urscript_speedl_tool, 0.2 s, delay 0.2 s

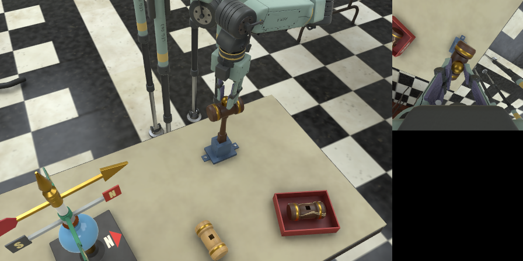R 90 650 640, 0 100 0, -81 0 58, 25. Base. Camera 1657, 1 78 62, 100 -1 0

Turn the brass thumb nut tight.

speedl(in_tool([0.000, 0.000, 0.000, 0.00, 0.00, -1.88]), a=5)
rq_move(178)
set_base([0.000, 0.000, 0.00])
